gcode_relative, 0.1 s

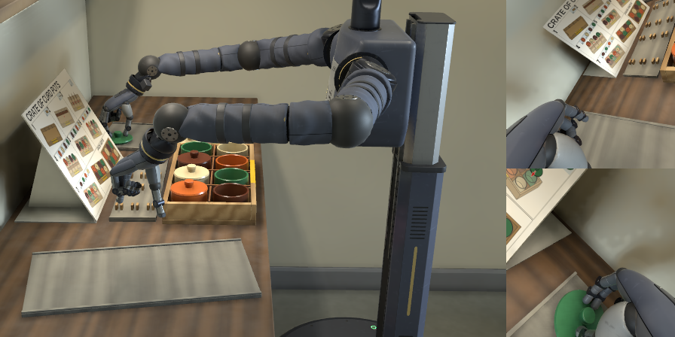R 725 -318 36, 0 0 -100, 98 19 0, 30, tips 15 24 124, 24 69 125, 6 70 126, -10 40 66, -21 39 60. L 542 452 151, 0 0 -100, -83 56 0, 66, tips 15 9 124, 15 -102 125, 6 -44 74, -10 -40 66, -21 -39 60. Base. Camera 327 1789 762, -1 -93 -37, -100 0 2

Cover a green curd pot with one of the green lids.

T1 G91 G1 X0.0 Y0.0 Z0.0 A0.0 B0.0 C0.0 S20.0
T2 G91 G1 X0.0 Y0.0 Z0.0 A0.0 B0.0 C0.0 S66.8
